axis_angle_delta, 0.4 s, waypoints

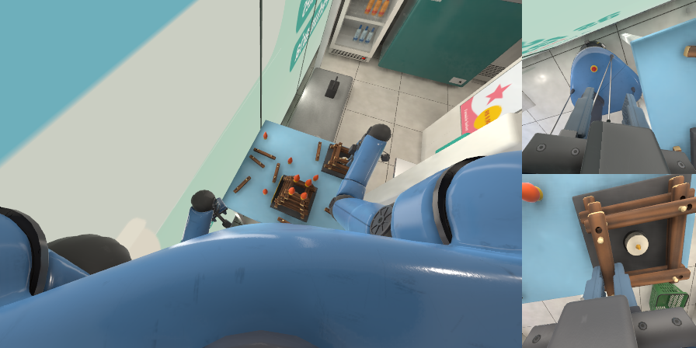R 446 -489 106, 0 0 -100, 86 -50 0, 17. L 265 161 84, 0 0 -100, 50 -86 0, 42. Base. Camera 90 -7 860, 41 -5 -91, -11 -99 0

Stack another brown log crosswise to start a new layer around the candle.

right position: 0.5 -0.2 -0.9; rotation: -0.51 -0.85 -0.13 0.2; gripper: 0.0
left position: 0.0 0.0 0.0
base: 0.0 0.0 0.0
